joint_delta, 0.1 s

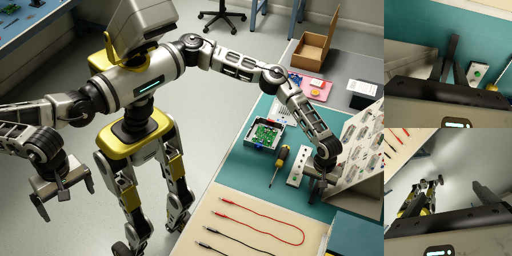R joints 10 111 12 112 118 -102 25, 310 -394 1199, 0 0 -100, 0 -100 0, 110. L joints 80 32 -101 44 96 -72 -57, 581 323 879, 0 0 -100, -93 -36 0, 26. Torso joints 473. Base. Camera 936 -515 2005, -54 45 -71, 65 76 -2

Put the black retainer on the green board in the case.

L496498501495499503498500 B500500500
